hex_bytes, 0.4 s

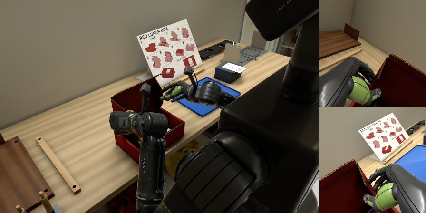R 5 512 794, -83 53 17, 19 0 98, 21, tips 19 28 124, 26 68 126, 4 59 124, -12 58 121, -29 62 110. L -139 512 670, -3 55 84, 100 0 4, 22, tips 16 -28 124, 19 -67 125, 5 -63 125, -12 -60 121, -28 -63 110. Base. Camera 1482, -1 58 82, 100 3 0

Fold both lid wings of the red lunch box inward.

7529A16679F37ED6C77B67EE7FC8067B785C7EC8008518067FB86080180C8537F57506556756038019507747FA81080581A7907FA7F37BA8037FF79E80780C7B57F8800800800
